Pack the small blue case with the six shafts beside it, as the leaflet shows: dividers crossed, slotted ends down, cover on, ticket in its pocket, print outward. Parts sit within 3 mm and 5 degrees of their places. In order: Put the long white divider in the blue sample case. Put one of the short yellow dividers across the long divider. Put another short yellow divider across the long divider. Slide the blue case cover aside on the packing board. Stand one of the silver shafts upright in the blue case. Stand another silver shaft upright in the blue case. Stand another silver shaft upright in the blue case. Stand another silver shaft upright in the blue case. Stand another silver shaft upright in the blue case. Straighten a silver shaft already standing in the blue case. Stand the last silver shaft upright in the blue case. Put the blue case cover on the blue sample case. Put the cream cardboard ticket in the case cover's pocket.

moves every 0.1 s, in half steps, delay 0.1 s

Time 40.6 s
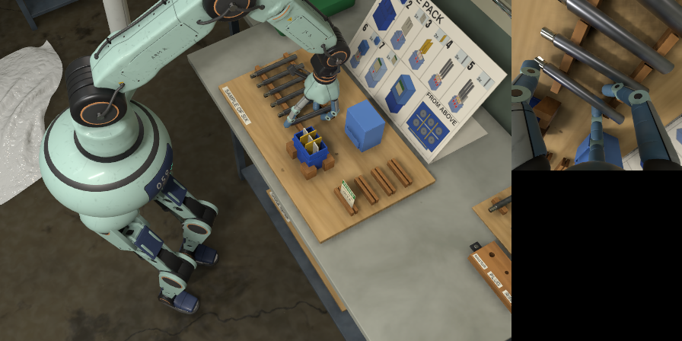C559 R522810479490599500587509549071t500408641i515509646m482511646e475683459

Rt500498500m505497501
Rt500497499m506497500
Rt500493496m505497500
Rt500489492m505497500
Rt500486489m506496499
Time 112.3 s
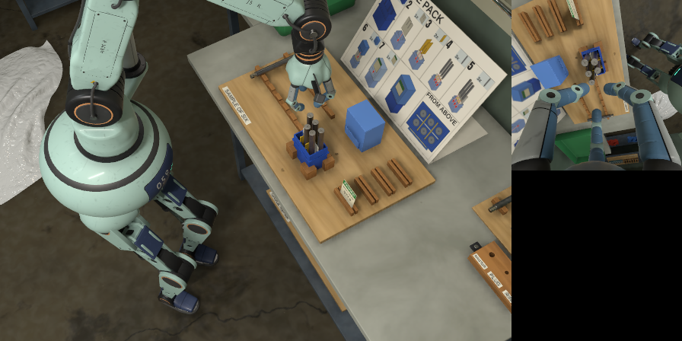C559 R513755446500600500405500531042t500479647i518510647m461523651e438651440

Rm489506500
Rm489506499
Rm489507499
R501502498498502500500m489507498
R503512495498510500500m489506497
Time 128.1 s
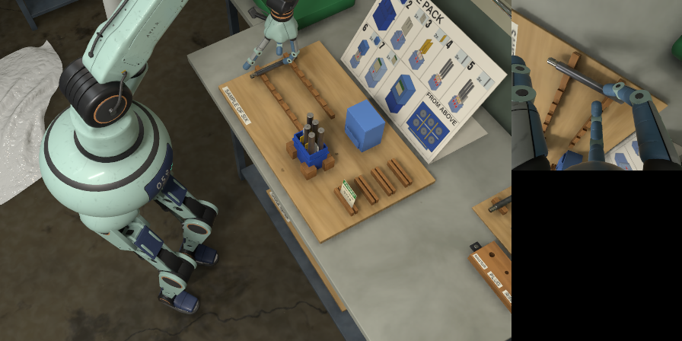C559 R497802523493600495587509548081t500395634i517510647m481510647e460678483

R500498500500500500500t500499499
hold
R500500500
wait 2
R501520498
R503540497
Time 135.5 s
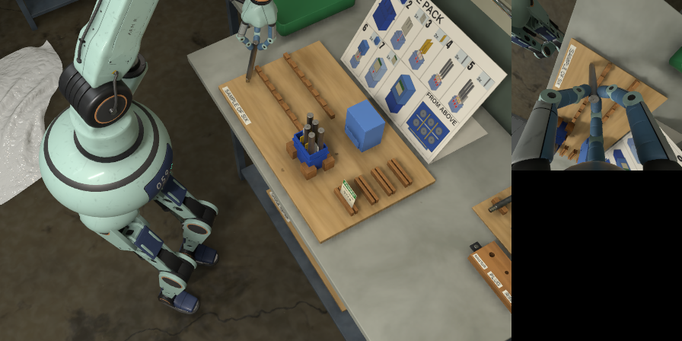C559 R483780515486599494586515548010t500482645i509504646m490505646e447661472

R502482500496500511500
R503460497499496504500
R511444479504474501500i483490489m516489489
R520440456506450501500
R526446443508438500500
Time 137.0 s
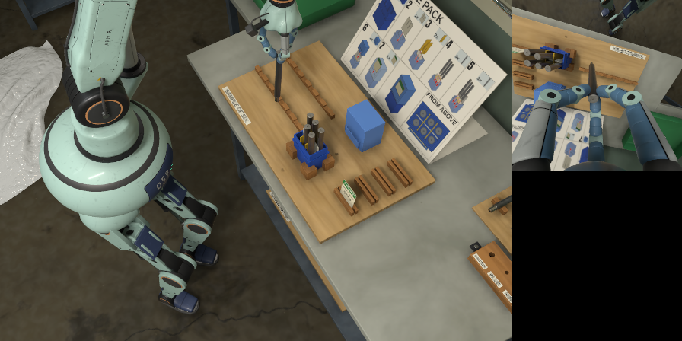C559 R498750477493599490470508595010t500481646i509502645m490503646e434649449

R513498450506436499500
R511500452506436499500i485490490m515488489
R513504452508438498500
R515504451508440498500
R516502455506446499500
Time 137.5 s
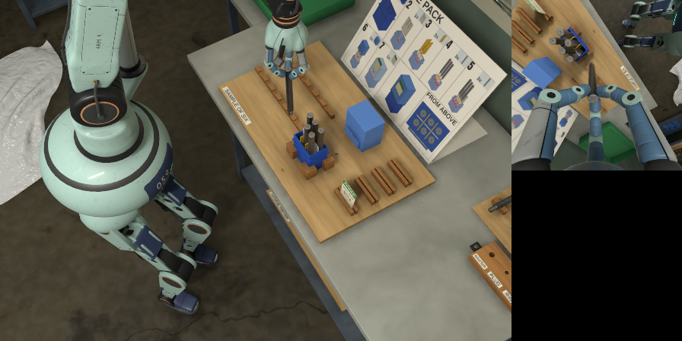C559 R502750463498600496421501561010t500481646i509502645m490503646e430647443

R512500464504458499500
R507500478502472500500t500514493i486489490
R504500489501486498500
R501500496500494498500
hold
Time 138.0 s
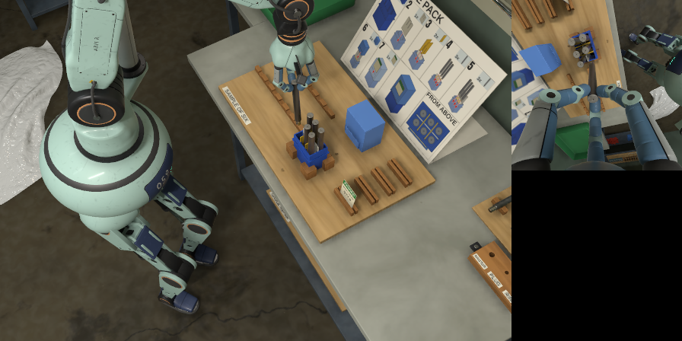C559 R505751455500600500405500531011t500480646i509502645m490503646e430647441

hold
hold
R509498486503500505500m514488490
R516498472507500511500
R519508467509500510500
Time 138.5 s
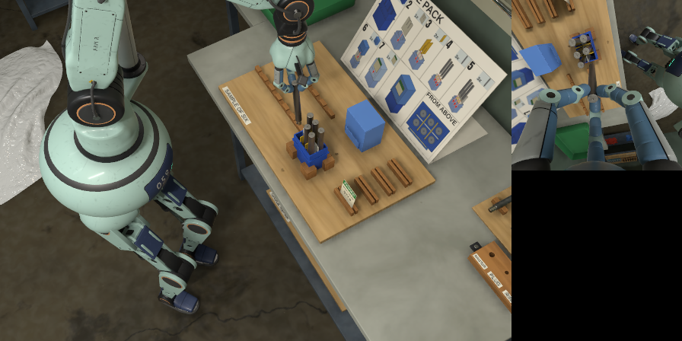C559 R505751454499600500405499530011t500480646i510502645m490502645e431648441

R514522474506498509500
R507534486
R503540497
R502538500i487490491
R504538499
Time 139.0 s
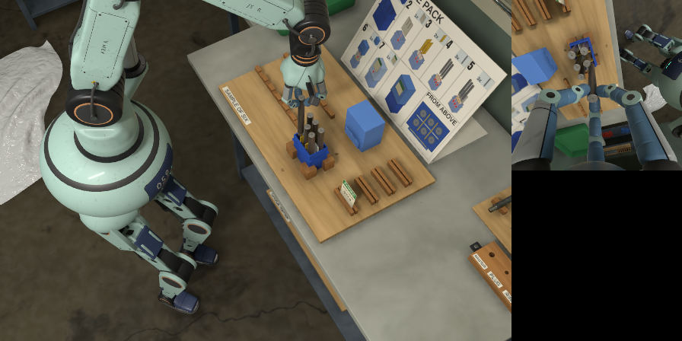C559 R508758449492600504405491529011t500480646i509501645m489502645e440651440

R498564499500500498500
R492588502500500498500t500513494i482494489m520493488
R490580502500500498500
R494556501
R496524501t500509496i489499494m515493490
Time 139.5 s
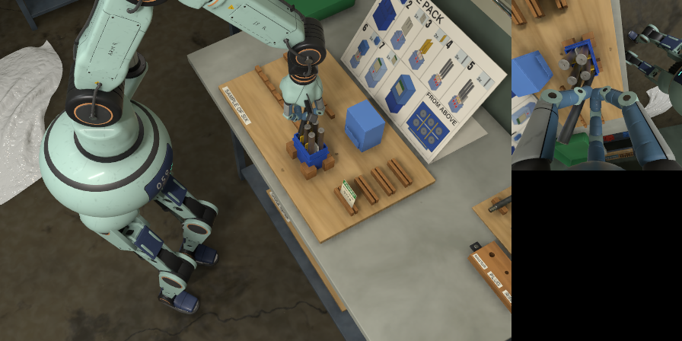C559 R508773449494600504405493529001t500485643i503496641m494502644e446655440

R498506500500500498500t500498503i508510506m495504503
hold
R500500500t500499502
Rt500503501
hold
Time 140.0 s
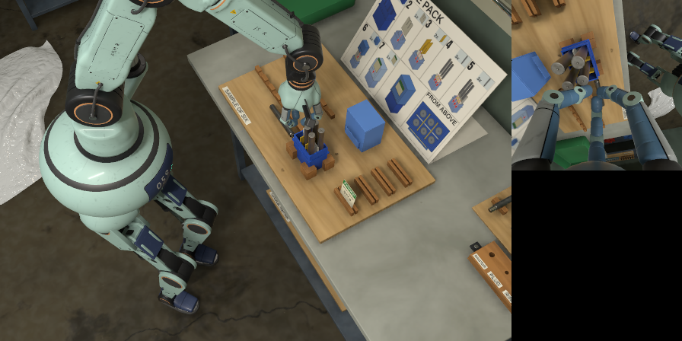C559 R508776449495600504405494529009t500484646i509505646m490505646e447656440

Rt500501500i497499499m503498499
Rt500507496i490494494m511494494
Rt500501500i501500500m499500500
Rt500496501i507504501m493504501
R498484500t500484502i516510502m484510502
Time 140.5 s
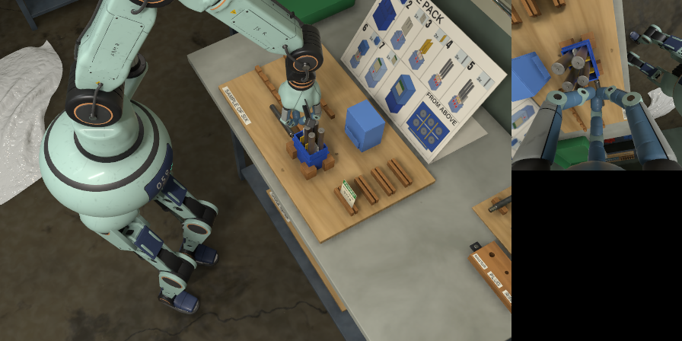C559 R508776449495600504405494529001t500490645i507503644m494503644e447656440

R494466501500502500500t500486501
R490462511500516500500
R488472519498536500500
R488488527496550501500
R489502531496560499500
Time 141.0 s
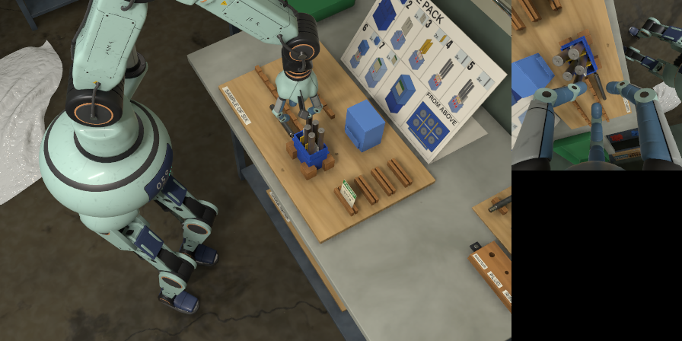C559 R506769451496600504409495542035t500474647i522512646m478512646e442653441

R489508533496564499500
R489510533498564499500
R489512531498562499500
R489510531498564499500
R489512531498564500500
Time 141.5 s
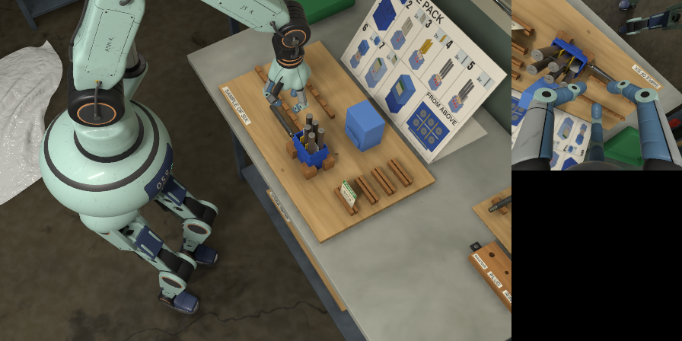C559 R503771460499600502448498585036t500474647i523513646m478513647e440652444

R488514529496564499500
R491520525495564497500
R493526522496564493500
R494534520496564491500
R494540518495564489500
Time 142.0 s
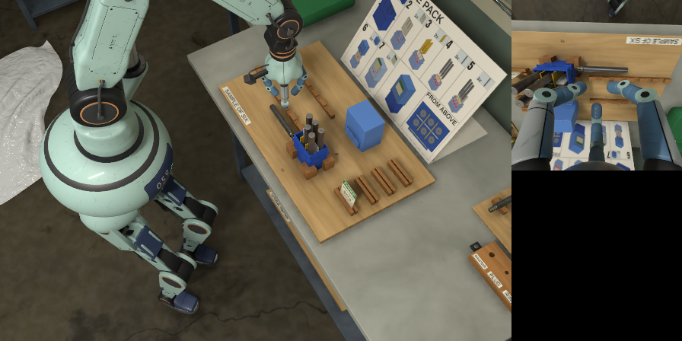C559 R500776467502600498505502600036t500474647i523513646m478513647e442653447

R495542515495564489500
R495540515493562489500
R495540515493562489500
R495542515495564489500
R495540514495562489500
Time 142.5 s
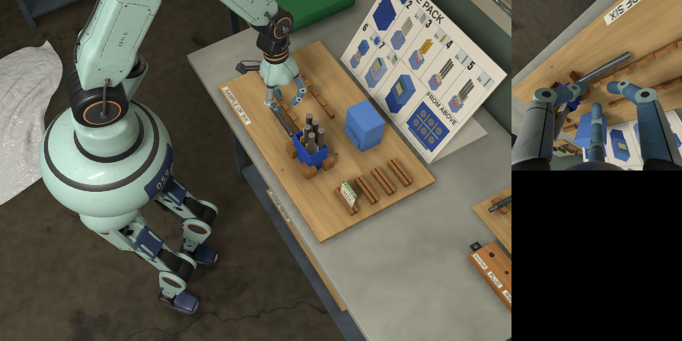C559 R499787471508599488561504579036t500474647i523513646m478513647e448657454

R495536514496558491500
R496528511496544493500
R497518507497530495500
R499510502499516496500
hold
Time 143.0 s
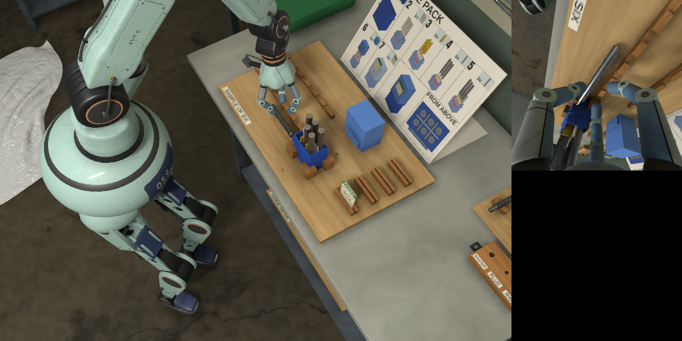C559 R499795474509598480590500544036t500474647i523513646m478513647e454662460

hold
hold
hold
R503518497498500500500
R505536495498502499500
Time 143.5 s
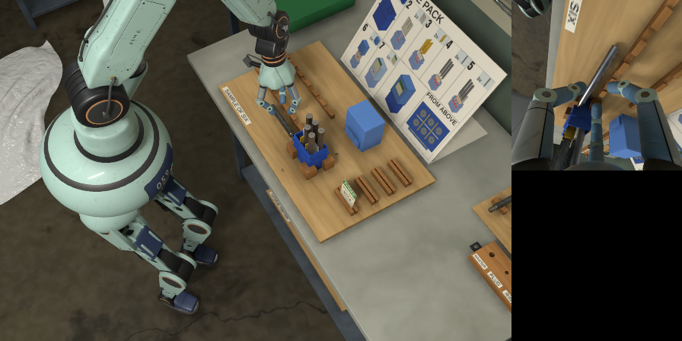C559 R499796474510598480591500542036t500474647i523513646m478513647e454662461

R506546492498502499500
R504544493498500499500
R503538493
R503528493
hold
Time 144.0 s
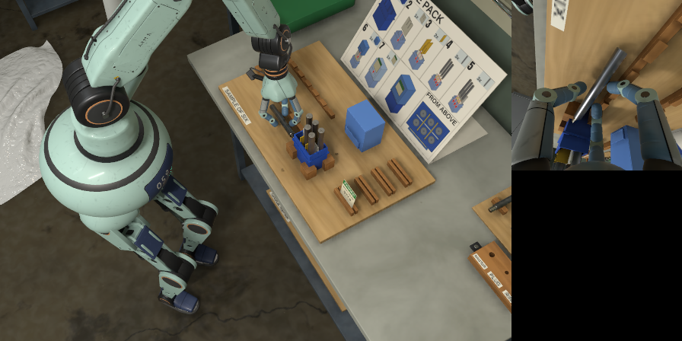C559 R500807472510597478591500541036t500474647i523513646m478513647e461669464

R500504498
hold
hold
Rt500505500i496498500m504498500
hold
Rt500505500m504498500
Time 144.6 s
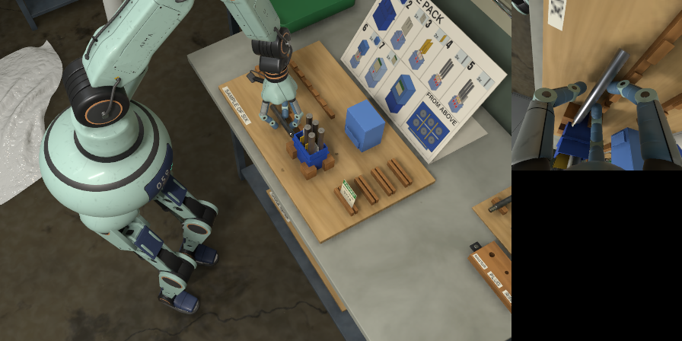C559 R500808472510597478591500541035t500475647i522513646m478513647e462670464

Rt500505500i496498500m504498500
Rt500505500i496498500m504498500
Rt500505500i496498500m504497500
Rt500501500i496498500m504497500
Ri496497500m505497500
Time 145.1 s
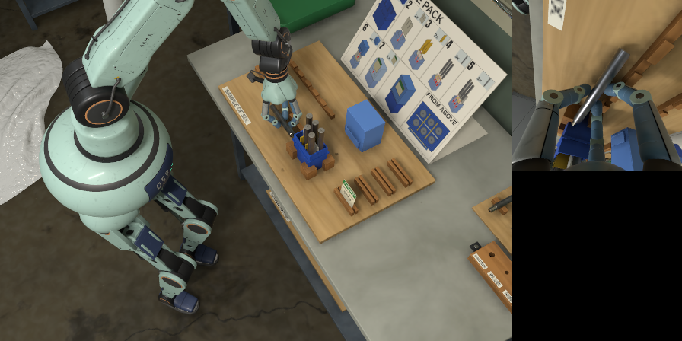C559 R500808472510597478591500541022t500482647i517510647m484510647e462670464

Rt500500499i496497500m505496499
Ri495497500m506496499
Ri495496499m506496499
Ri495496499
Ri495496499m506496499
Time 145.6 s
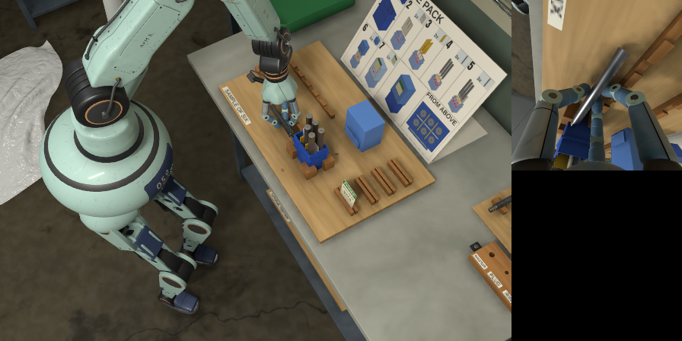C559 R500809472510597478591500541016t500480647i512508647m489507647e462670464

Ri495496499m506496499
Ri495496499m506496499
Rt500502499i494496499
Rt500507498i494496496m506495496
Rt500512495i488492491m512492491
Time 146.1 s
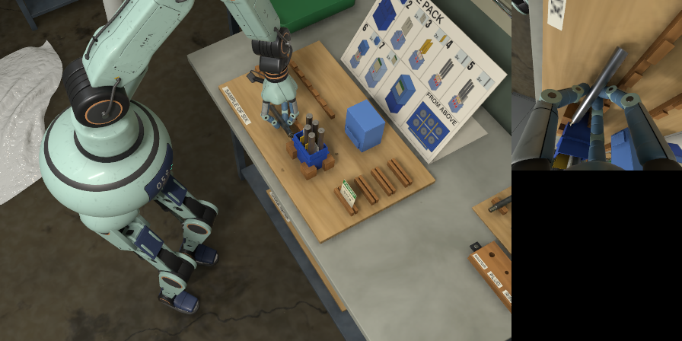C559 R500809472510597478591500541010t500479647i508505648m493505648e462670464

Rt500516493i483490487m517489487
Ri484490489
Rt500515493
hold
hold
R499490502
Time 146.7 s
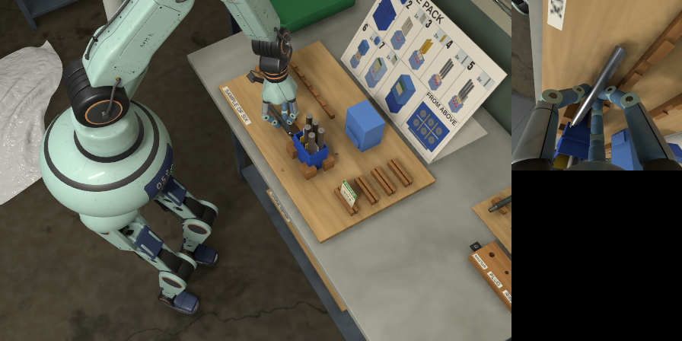C559 R500809472510597478591500541006t500481647i506504646m495504646e463670464

R499478504502500501500
R499466506512504505500
R501460506520510508500
R510474506517526504500
R519490504511542502500
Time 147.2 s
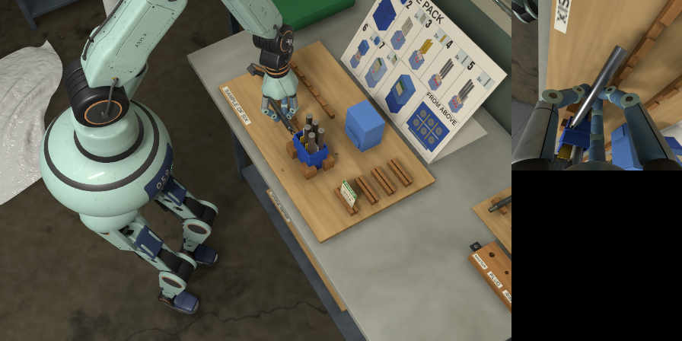C559 R500802473507599486592499538006t500481647i506504646m495504646e459666460

R523502503506552501500
R525502502506554499500
R525502502505552497500
R523502501505550497500
R523502503505552497500
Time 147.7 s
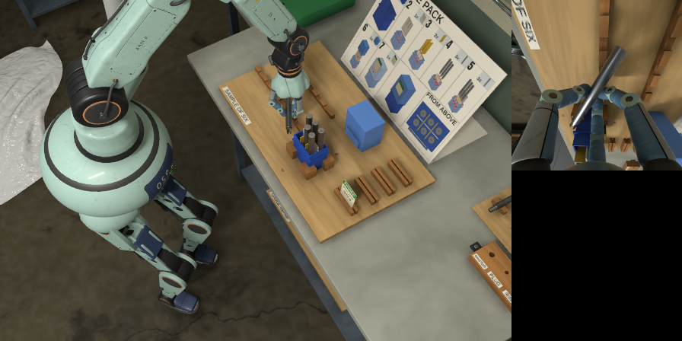C559 R506802474502600491600497494006t500481647i506504646m495504646e462668458

R523502503503552497500
R523502503504552499500
R523502503506552499500
R523502501505552497500
R523502501505552497500
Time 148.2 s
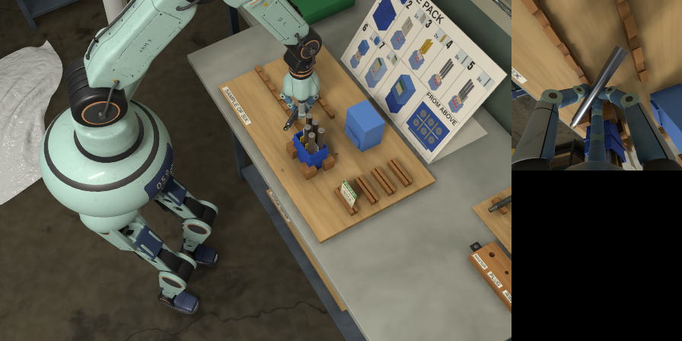C559 R512803475500600495585497447006t500481647i506504646m495504646e465671458

R523502503505550497500
R521502503505548497500
R517502502504538499500
R511500502502524500500
R504500501502512500500
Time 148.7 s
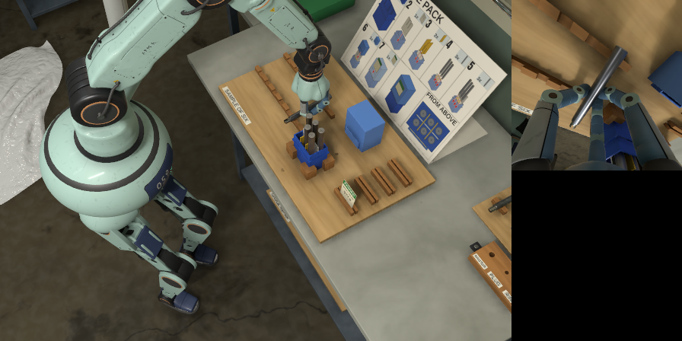C559 R518804476501600499553498415006t500481647i506504646m495504646e467673457

hold
hold
R500498500
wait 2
R501514498507502503500
R503528497514504505500
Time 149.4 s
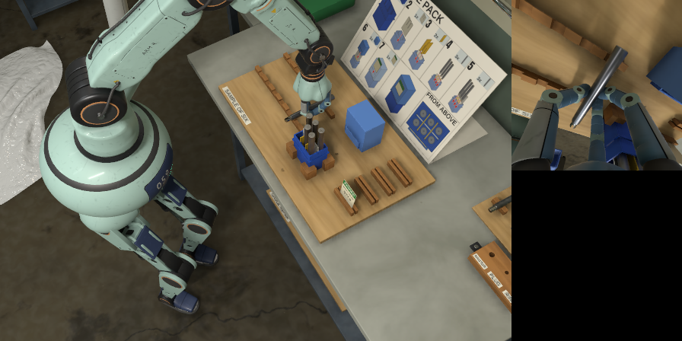C559 R518804476501600499548499412005t500481647i506504646m495504646e468674457

R503530497
R501524498
R498514499
hold
R500498500
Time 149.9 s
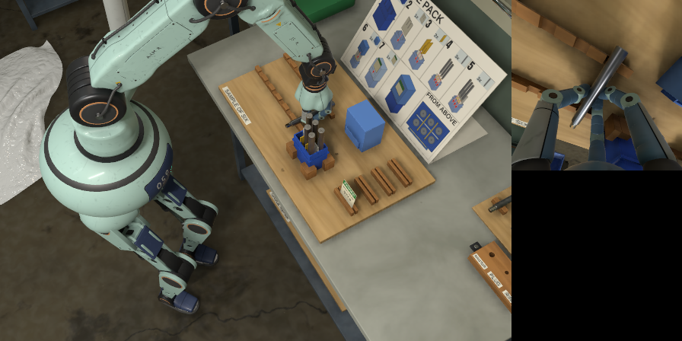C559 R519811476499600505547505412005t500481647i506504646m495504646e472678455

hold
R500500500t500497499i502501499m498500499
Rt500492501i504502500m496501500
Rt500488503m496501500
Rt500488503i504502500m496502500
Rt500488502i504502500m496501500
